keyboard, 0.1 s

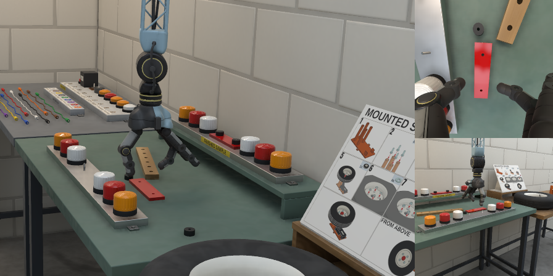R -134 530 1790, 0 100 0, 91 0 42, 66, tips 0 -53 176, 30 125 157, 0 36 165, -30 125 157. Camera 1448, 1 24 97, 100 -5 0

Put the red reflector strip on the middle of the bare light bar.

> a1 f3 x11 thumb 0 4 -5
